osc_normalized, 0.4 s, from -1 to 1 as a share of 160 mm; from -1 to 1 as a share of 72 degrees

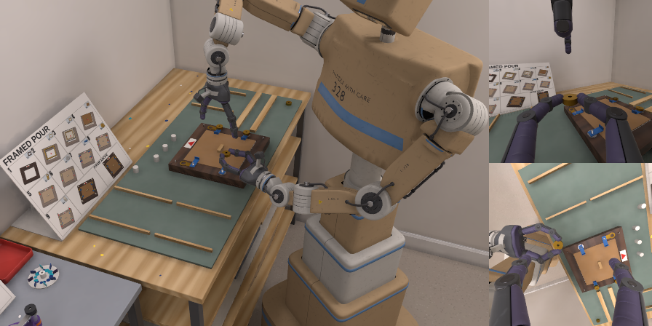R 390 -258 1088, 0 0 -100, 27 -96 0, 126, tips 0 -71 147, 0 71 147. L 378 -222 994, 27 -96 9, -96 -27 -1, 18, tips 0 17 146, 0 -18 147. Base. Camera 968 905 1937, -40 -69 -61, -87 50 1

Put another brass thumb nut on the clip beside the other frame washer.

[-0.017, 0.048, -0.054, 0.000, 0.000, 0.000, -0.70, 0.000, 0.072, 0.001, 0.000, -0.080, 0.002, 0.000, 0.000, 0.000, 0.000, 0.000, 0.000, 0.94, 0.000, 0.000, 0.000, 0.000, 0.000, 0.000, 0.000, 0.000, 0.000]
